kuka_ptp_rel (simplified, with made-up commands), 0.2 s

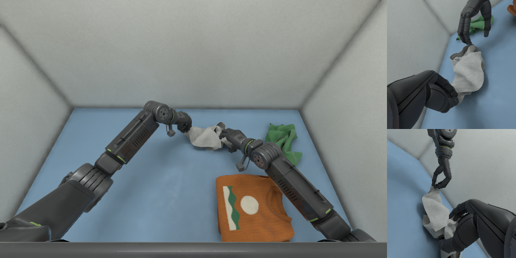R joints 2 33 -27 106 32 -35 -2, 486 -135 884, 28 18 -94, 80 50 34, 50, tips 13 8 105, 18 71 105, 4 71 105, -11 71 102, -23 73 92. L joints 34 15 -40 75 47 -61 -27, 558 38 880, 0 0 -100, -57 82 0, 0, tips 14 -35 103, 18 -47 105, 4 -47 104, -11 -42 102, -23 -44 92. Torso joints 838. Base. Head 0 54. Camera 126 -1 1498, 58 0 -82, 0 -100 0

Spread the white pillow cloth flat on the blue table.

R: PTP_REL {A1 1.62, A2 2.66, A3 -2.90, A4 -1.58, A5 5.46, A6 4.25, A7 -3.62}
R: GRIP(50.0)
